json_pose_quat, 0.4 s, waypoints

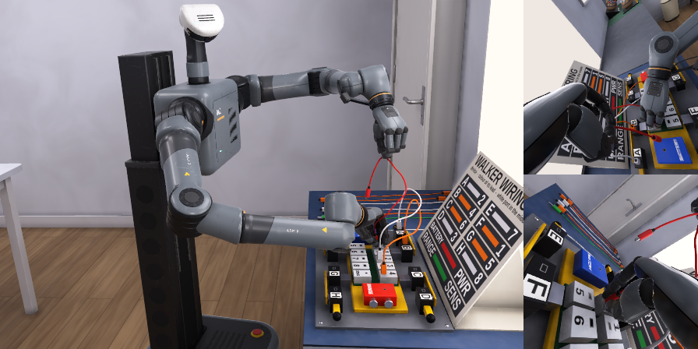R 566 -156 57, 33 25 -91, 22 92 33, 0, tips 12 44 121, 25 59 127, 6 56 125, -13 47 121. L 590 -72 262, 0 -1 -100, -53 85 -1, 0, tips 17 -39 108, 24 -50 109, 6 -45 63, -14 -42 56. Base. Camera 610 -1358 623, -26 92 -30, 96 26 -5
{"right": {"position": [0.566, -0.156, 0.057], "rotation": [0.147, 0.138, 0.968, 0.148], "gripper": 0.000, "thumb": [0.012, 0.044, 0.121], "index": [0.025, 0.059, 0.127], "middle": [0.006, 0.056, 0.125], "ring": [-0.013, 0.047, 0.121]}, "left": {"position": [0.590, -0.072, 0.262], "rotation": [0.001, -0.276, 0.961, -0.005], "gripper": 0.000, "thumb": [0.017, -0.039, 0.108], "index": [0.024, -0.050, 0.109], "middle": [0.006, -0.045, 0.063], "ring": [-0.014, -0.042, 0.056]}, "base": [0.000, 0.000, 0.000]}

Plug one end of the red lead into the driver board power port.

{"right": {"position": [0.565, -0.158, 0.037], "rotation": [0.165, 0.171, 0.961, 0.142], "thumb": [0.021, 0.069, 0.109], "index": [0.022, 0.034, 0.116], "middle": [0.006, 0.045, 0.120]}, "left": {"position": [0.593, -0.072, 0.260], "rotation": [-0.001, -0.276, 0.961, -0.004], "thumb": [0.019, -0.050, 0.101], "index": [0.023, -0.039, 0.102], "ring": [-0.013, -0.043, 0.056]}}
